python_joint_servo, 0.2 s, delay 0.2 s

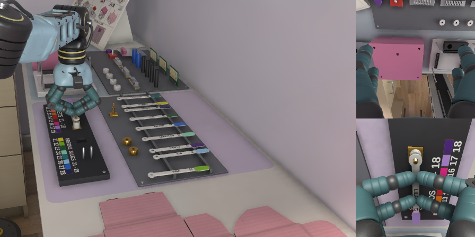R joints 57 57 -79 123 66 -85 -114, 368 -187 805, 0 0 -100, -100 1 0, 0, tips 19 -8 109, 19 8 109, -19 8 109, -19 -8 109. L joints 106 51 -95 94 -80 97 -47, 498 247 1023, 0 0 -100, 0 -100 0, 112, tips 19 66 131, 19 -66 131, -19 -66 131, -19 66 131. Torso joints 664. Base. Camera 243 -1046 1216, 38 82 -43, 92 -38 8
right.servo_j([0.995, 0.998, -1.383, 2.154, 1.148, -1.488, -1.988])
right.gripper.move(0.000)
right.move_thumb(0.019, -0.008, 0.109)
right.move_index(0.019, 0.008, 0.109)
right.move_middle(-0.019, 0.008, 0.109)
right.move_ring(-0.019, -0.008, 0.109)
left.servo_j([1.846, 0.895, -1.650, 1.643, -1.389, 1.693, -0.818])
left.gripper.move(0.112)
left.move_thumb(0.019, 0.066, 0.131)
left.move_index(0.019, -0.066, 0.131)
left.move_middle(-0.019, -0.066, 0.131)
left.move_ring(-0.019, 0.066, 0.131)
torso.move(0.664)
base.move(0.000, 0.000, 0.000)

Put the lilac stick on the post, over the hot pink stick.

right.servo_j([0.984, 0.994, -1.391, 2.145, 1.132, -1.475, -1.989])
right.gripper.move(0.007)
right.move_thumb(0.019, -0.012, 0.108)
right.move_index(0.019, 0.012, 0.109)
right.move_middle(-0.019, 0.012, 0.109)
right.move_ring(-0.019, -0.012, 0.109)
